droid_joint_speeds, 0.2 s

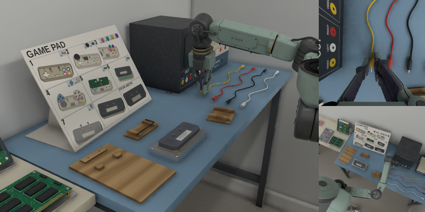R joints 79 94 -81 90 -100 100 94, 694 -362 39, 3 -23 -97, -99 -10 -1, 11. Torso joints 570. Base. Camera 152 703 487, 52 -75 -41, -82 -57 0

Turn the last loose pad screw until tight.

[0.01, -0.07, -0.06, 0.11, -0.05, -0.04, 0.10, 0.93, 0.000, 0.000, 0.000, 0.00]
